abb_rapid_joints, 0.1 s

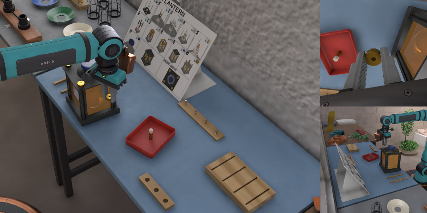R joints 31 -8 103 0 84 -29, 507 -269 1007, 0 -1 -100, 4 100 -1, 22. Base. Camera -427 -956 2105, 63 33 -70, 50 -86 4
MoveAbsJ [31.0,-7.5,102.5,-0.3,84.5,-28.7], vmax, fine, tool0;
g_MoveTo 22.1;
Set_base [0.0,0.0,0.0];

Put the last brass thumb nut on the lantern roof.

MoveAbsJ [28.7,-6.1,98.3,0.3,87.6,-59.1], vmax, fine, tool0;
g_MoveTo 0.2;
Set_base [0.0,-0.1,0.0];
